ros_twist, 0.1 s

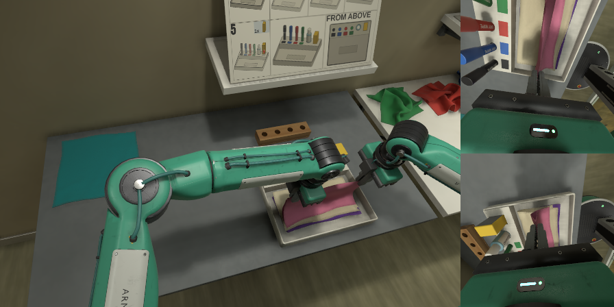R 477 -427 923, 6 1 -100, -100 0 -6, 3. L 476 -214 922, 6 1 -100, -100 1 -6, 3. Base. Camera 217 88 1601, 53 -20 -82, -27 -96 6

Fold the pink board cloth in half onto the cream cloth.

right_twist: {linear: {x: -0.001, y: 0.000, z: 0.000}, angular: {x: 0.01, y: -0.05, z: 0.00}}
right_gripper: {position: 0.003}
left_twist: {linear: {x: 0.000, y: 0.000, z: 0.000}, angular: {x: 0.00, y: 0.00, z: 0.00}}
left_gripper: {position: 0.000}
cmd_vel: {linear: {x: 0.000, y: 0.000}, angular: {z: 0.00}}
